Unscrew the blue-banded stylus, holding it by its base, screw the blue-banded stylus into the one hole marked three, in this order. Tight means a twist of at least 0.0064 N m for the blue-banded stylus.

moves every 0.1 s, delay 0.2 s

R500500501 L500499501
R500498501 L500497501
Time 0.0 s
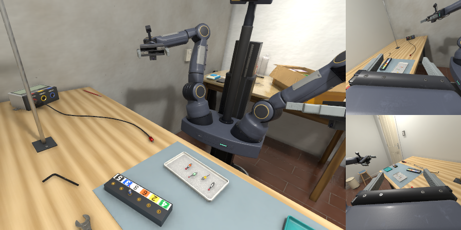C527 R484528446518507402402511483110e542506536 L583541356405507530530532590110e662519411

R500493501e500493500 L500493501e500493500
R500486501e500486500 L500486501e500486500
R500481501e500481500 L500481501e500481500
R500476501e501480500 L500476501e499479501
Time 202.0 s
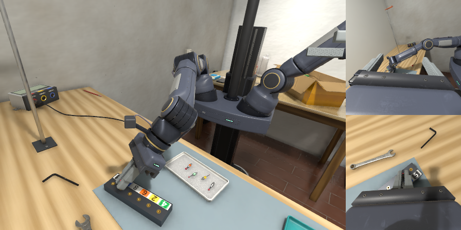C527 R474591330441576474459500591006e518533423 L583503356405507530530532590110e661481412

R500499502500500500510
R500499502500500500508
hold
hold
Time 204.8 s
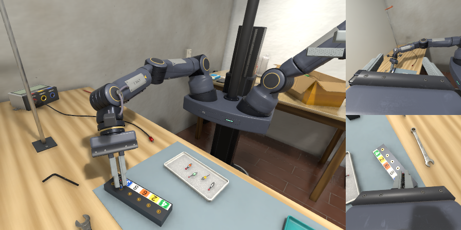C527 R475591330527576441409500458007e485543438 L583503356405507530530532590110e661481412

R500499501500512500506
R499499501500523500500
R499499501499529500500e492466512
R499499502500532500500
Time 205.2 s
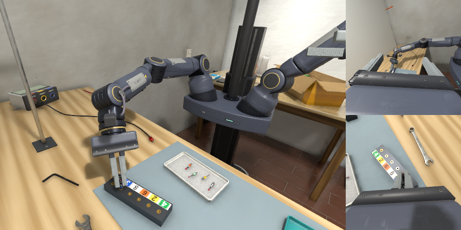C527 R475591330519577439404500470006e481537443 L583503356405507530530532590110e661481412

R500499502500534499500
R500500502500535499500
R500500502501535499500
R499500502501537499500
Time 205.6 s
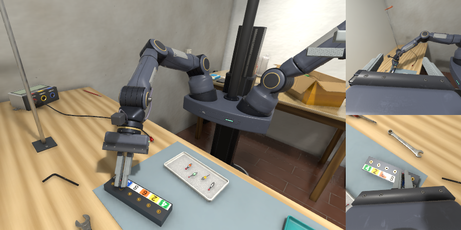C527 R475591330491576436401499512006e485524442 L583503356405507530530532590110e662481412

R499499502500539499500
R499499502499538499500
R499499502499535500500
R499499502500531500500
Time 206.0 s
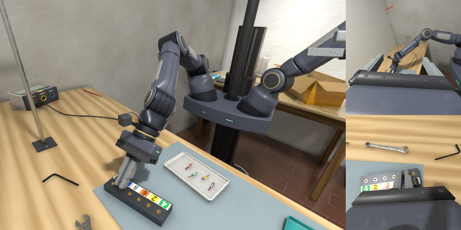C527 R474591330459577450422500563006e505518432 L583504356405507530530532590110e661481412

R499499502500522500500
R500499502
R500499502499502500500
hold
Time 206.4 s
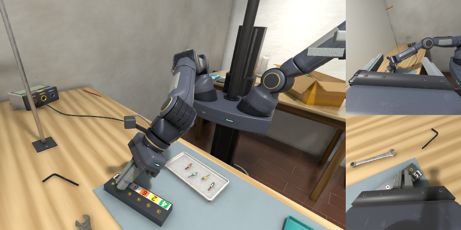C527 R474591330442577473457499590006e518532423 L583504356405507530530532590110e661481412

hold
R500499502500500500510
R500499502500500500509
hold
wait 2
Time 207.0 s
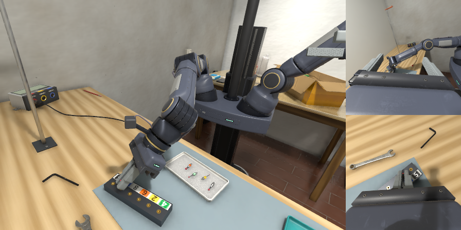C527 R474591330441576473459500591006e518533423 L583503356405507530530532590110e661481412

hold
R500500501500494500500
R500500501500484500500
R499498502500475500500
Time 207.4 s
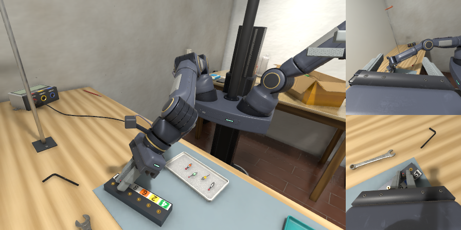C527 R474591330441576473459500591015e518533423 L583503356405507530530532590110e661481412

R500498501500466499500
R501500501500458499500e456478526
R502500501500458499500
R502499501500461500500
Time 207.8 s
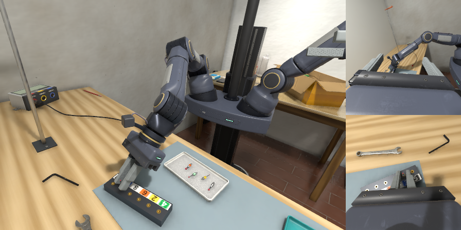C527 R474592330454577455429500571015e507519430 L583503356405507530530532590110e661481412

R501498500499463500500
R500498500499464499500
R499498501500465499500
R499499501500468500500
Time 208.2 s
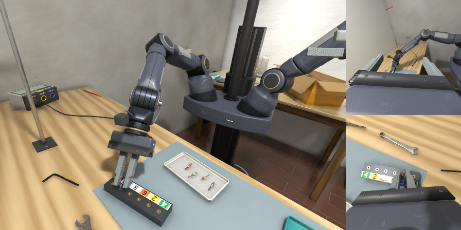C527 R475592330487577437402499519015e488522441 L583503356405507530530532590110e661481412

R500500501499471500500
R501500502499475499500
R502500502500485499500
R501500502500494500497
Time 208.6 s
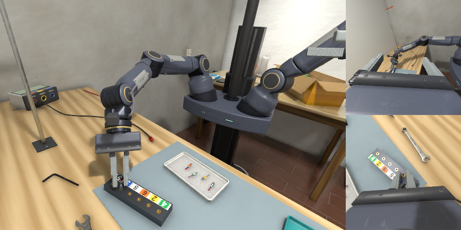C527 R475591330521577439406500467015e483541440 L583503356405507530530532590110e661481412

R501499502500499501497
R500499502500500500497
R500499501500500500497
R500500501500500500497
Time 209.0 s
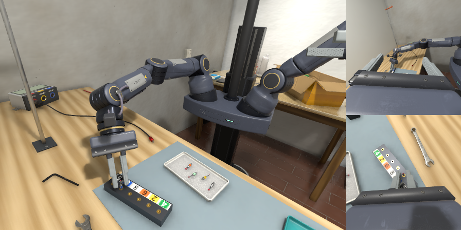C527 R475591330527577442409500458015e486543438 L583503356405507530530532590110e661481412

R500500502500500500497
R500499502499501500497
hold
R500498502500502500500
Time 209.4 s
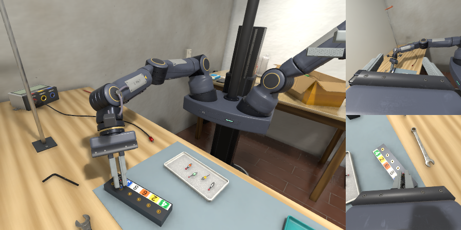C527 R475592330527577442409500458008e486543438 L583503356405507530530532590110e661481412

R500498501501511500497
R499498501500521500500
R499498501499528500500
R499499502499532500506e505461503
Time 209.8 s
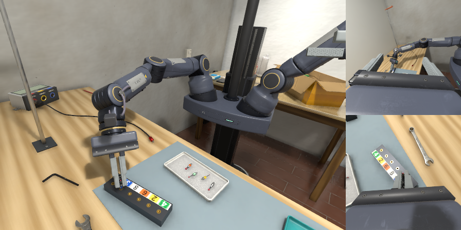C527 R475592330520577439405500469006e481538443 L583503356405507530530532590110e661481412

R499499502500535499500
R500499502501535498500
R500500502501535499500
R499499502500536499500
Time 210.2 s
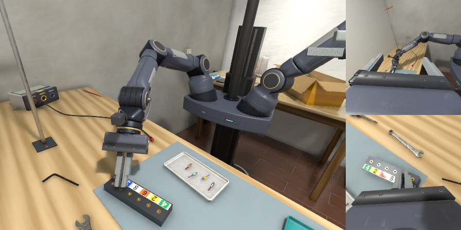C527 R475592330492576436401499511006e485524443 L583503356405507530530532590110e661481412

R499499502500538500506
R499499502500539500500
R499499502499536500500
R499499502499531500500
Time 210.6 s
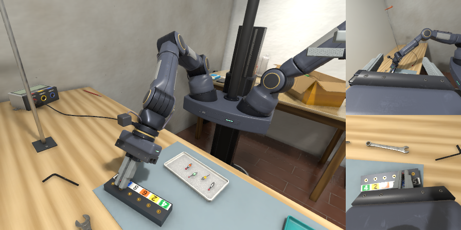C527 R474592330460577449421500561006e504518433 L583503356405507530530532590110e661481412

R499499502499523500500
R500499502500511499500
hold
hold
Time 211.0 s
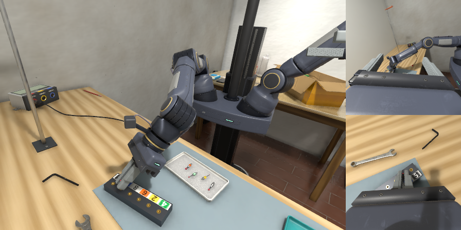C527 R474591330442576472457500590006e517531423 L583504356405507530530532590110e661481412

R500499502
R500499502500500500510
R500499502499500500508
hold
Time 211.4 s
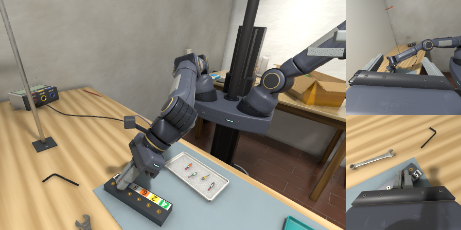C527 R474591330442577474459500591006e518533423 L583503356405507530530532590110e661481412

R500499502500500500500
R500499501500495500500
R500500501500485500500
R499499502500477500500e479465515
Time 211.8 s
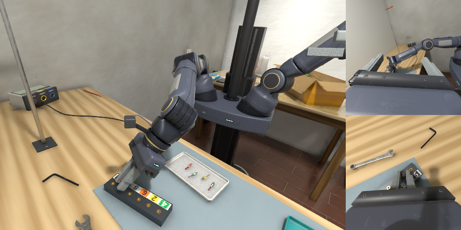C527 R474591330442577473458500591014e518533423 L583504356405507530530532590110e661481412

R501499502500467500500
R501500501500459500500
R501499501500458499500
R501499500500461499500
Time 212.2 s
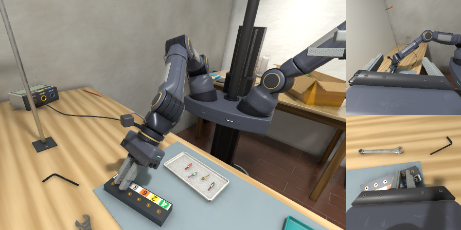C527 R474592330457577452425500566014e509519430 L583503356405507530530532590110e661481412

R501498500500463500500
R501499500499465500500
R500498501499466499500
R499499502500467499500
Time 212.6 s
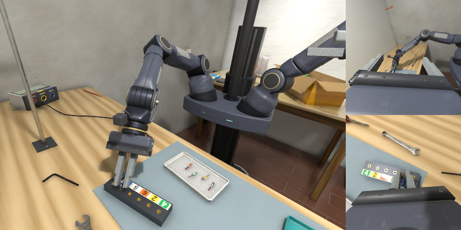C527 R475592330491577437401499514014e488522441 L583503356405507530530532590110e661481412

R500499502500470500500
R501500501499474500500
R501500501499483500500
R501501502500493500497
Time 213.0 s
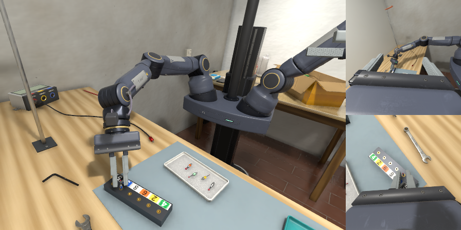C527 R475591330523577440407500463014e483541440 L583503356405507530530532590110e661481412

R501499502500499500497
R500499502500500500497
R500499502500500500497
R501499501500500500497
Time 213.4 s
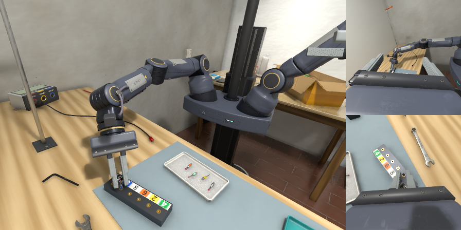C527 R475591330527577442409500458013e486543438 L583503356405507530530532590110e661481412

hold
R500499502500500500497
hold
R500499502500502500500
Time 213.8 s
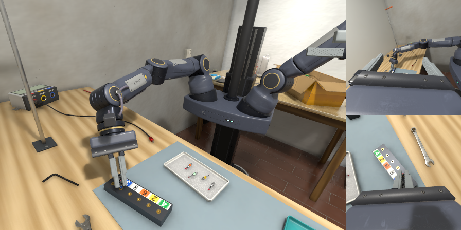C527 R475591330527577442409500458007e486543438 L583503356405507530530532590110e661481412

R500499501500510500506
R499499501500520500500
R499499502499528500500
R499499502499533500500e502461506
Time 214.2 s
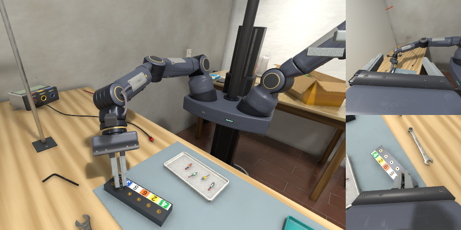C527 R475591330517577439404500472006e482538442 L583503356405507530530532590110e661481412

R500499502500534499500
R500500502501534499500
R500500502501535499506
R499499502500537499500e549483476
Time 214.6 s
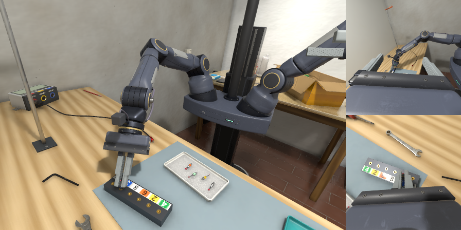C527 R475592330489576436401499516006e484525443 L583503356405507530530532590110e661481412

R499499502500538499500
R499498502500538500500
R498498502500537500500
R498498501499531500500
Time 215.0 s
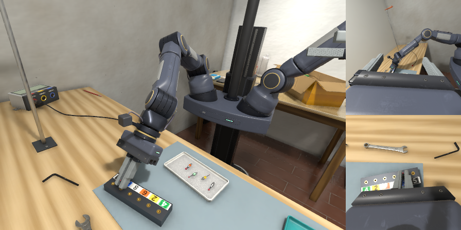C527 R474592330454577455430500572006e508519430 L583504356405507530530532590110e661481412

R499498502499524500500
hold
R500499502500503500500
hold
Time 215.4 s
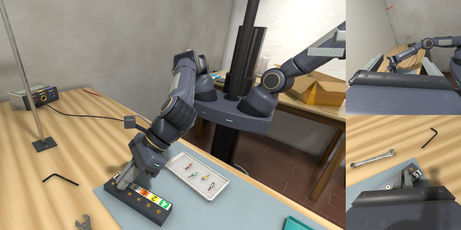C527 R474591330442577473458500591006e517531423 L583504356405507530530532590110e661481412

hold
R500499502500500500510
R500499502500500500508
hold
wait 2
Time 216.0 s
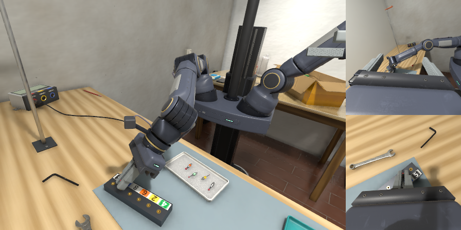C527 R474591330442577474459500591006e518533423 L583503356405507530530532590110e661481412

hold
R500499501499496500500
R500499501499486500500
R499499502500477500500
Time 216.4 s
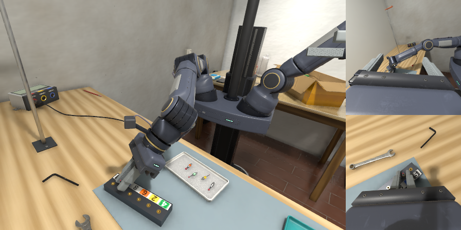C527 R474592330442577473458500591014e517531423 L583504356405507530530532590110e661481412

R500499501500468500500
R501500501500460500500e460476524
R502499501500458500500
R502499501500460499500
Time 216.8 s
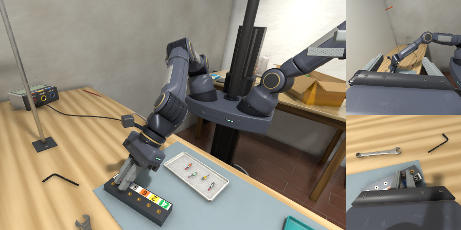C527 R474592330456577453426500568014e504517433 L583503356405507530530532590110e661481412

R501498500500463499500
R500498500499464500500
R500499501499465500500
R499499501500466499500
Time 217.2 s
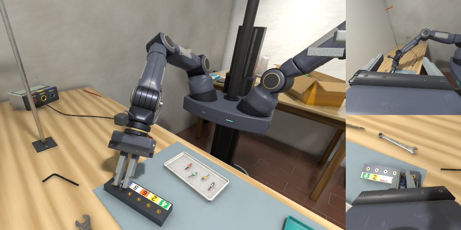C527 R475592330486577438402500522014e488521441 L583503356405507530530532590110e661481412

R500499501500470499500
R501500502499473500500
R501500502499483500500
R501500502500493500497
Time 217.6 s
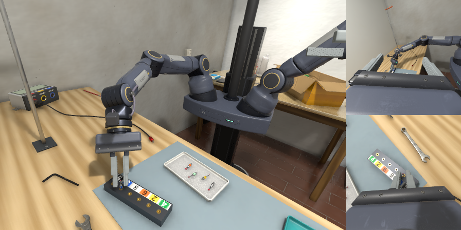C527 R475591330518577438404500473014e481538442 L583503356405507530530532590110e661481412

R501499502500498500497
R500499502500500500497
R499500502500500500497
R500499501
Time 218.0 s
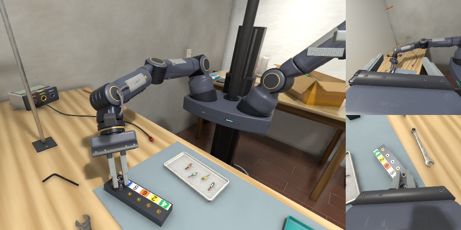C527 R475591330527576441409500458014e485543438 L583503356405507530530532590110e661481412

R501499501500500500497
hold
R500499502500500500497
hold
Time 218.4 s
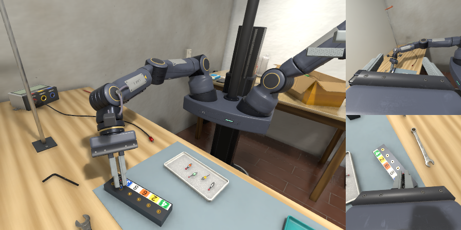C527 R475591330527576442409500458007e486543438 L583503356405507530530532590110e661481412

hold
R500499502500501500506
R500499501500509500500
R499499501500520500500
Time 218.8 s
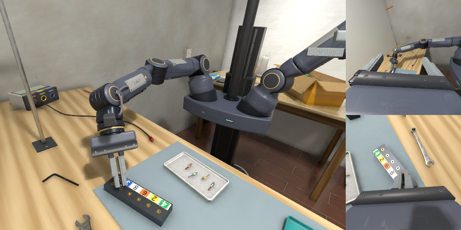C527 R475591330527577442409500458006e486543438 L583503356405507530530532590110e661481412

R499499501500528500500
R499499502499532500500e502460506
R500500502500534499500
R500500502500535499500
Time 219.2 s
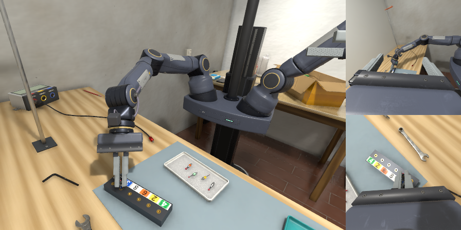C527 R475591330507577436401499489006e481535444 L583503356405507530530532590110e661481412

R500500502501534499506
R499500502501536499500
R499499502500538499500
R499498502499539500500
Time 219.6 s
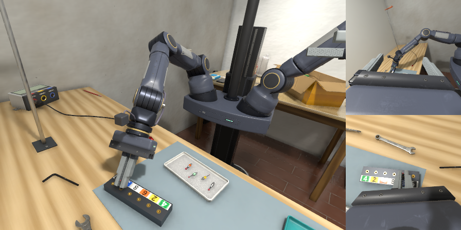C527 R474592330474577441408500540006e493518439 L583503356405507530530532590110e661481412

R499498502499537500500
R499498502500532500500
R499499502500525500500
R500499502499513500500
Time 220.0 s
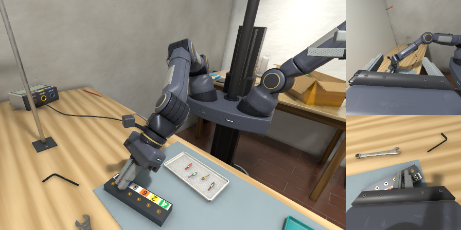C527 R474592330446576464444500583006e511522428 L583504356405507530530532590110e661481412

R500499502
hold
hold
R500499502500500500510
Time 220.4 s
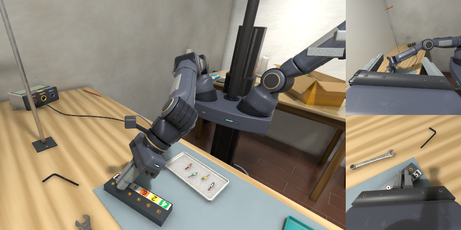C527 R474591330441576473459500591006e518533423 L583503356405507530530532590110e661481412

R500499502500500500508
hold
hold
R500499501500497500500
R500499501500487500500
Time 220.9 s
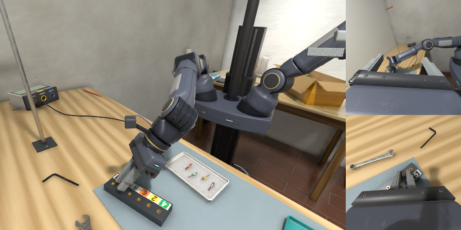C527 R474591330441576473459500591014e518533423 L583503356405507530530532590110e661481412

R499499501500478500500
R500499502500469500500
R502500501500460499500
R502499501500457499500
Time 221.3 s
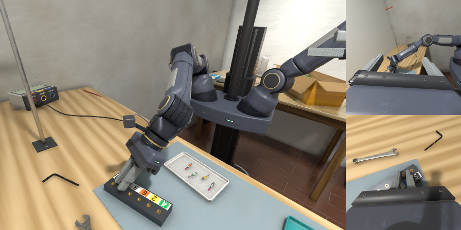C527 R474591330449576461439500579014e509520429 L583503356405507530530532590110e661481412

R501499501500460499500
R501499500500462500500
R501499500499463500500
R500498501499465499500
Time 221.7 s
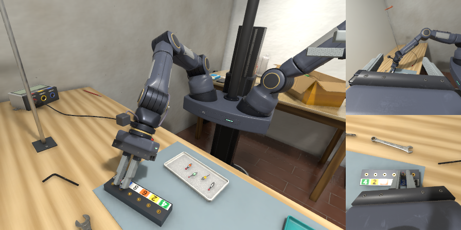C527 R475592330476577441407500537014e494518438 L583503356405507530530532590110e661481412

R500498501500467499500
R500499501500470500500
R501500501499472500500
R501500502499481500500
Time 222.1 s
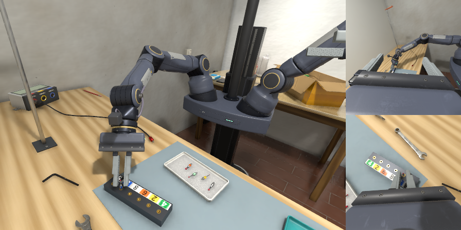C527 R475591330513577437402500479014e481538443 L583503356405507530530532590110e661481412

R501501503500492500497
R501499502500498500497
R500499501500500500497
R500499501500500500497
